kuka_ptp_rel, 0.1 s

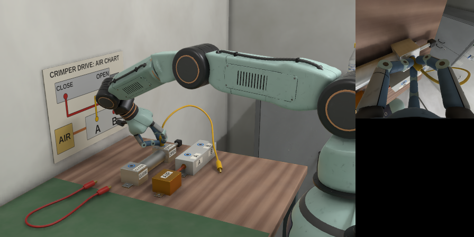R joints 9 73 37 -38 83 126, 601 -250 70, -32 -58 -75, -43 -62 66, 10, tips 0 -11 142, 14 3 144, -14 5 144. Torso joints 307. Base. Camera -81 837 557, 47 -83 -31, -88 -48 -2

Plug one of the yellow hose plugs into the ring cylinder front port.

PTP_REL {A1 0.00, A2 0.07, A3 -0.14, A4 0.01, A5 0.05, A6 -0.05}
GRIP(0.0)
SET_thumb({thumb_x 0.0, thumb_y -5.9, thumb_z 3.0})
SET_index({index_x 10.0, index_y 3.0, index_z 6.0})
SET_middle({middle_x -11.0, middle_y 4.0, middle_z 7.0})
